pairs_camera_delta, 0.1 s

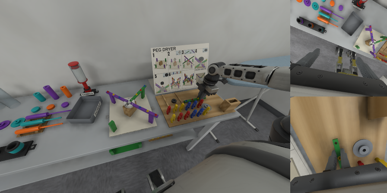R 361 9 634, 0 71 70, 25 68 -69, 13. L -371 -97 168, 0 71 71, 91 -29 29, 110. Base. Head -24 45. Camera 474, 0 -71 -71

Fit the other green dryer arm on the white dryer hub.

R: position x=-2 y=-5 z=-5 grip=-13 | base forward=+0 left=+0 turn_left=+0.0
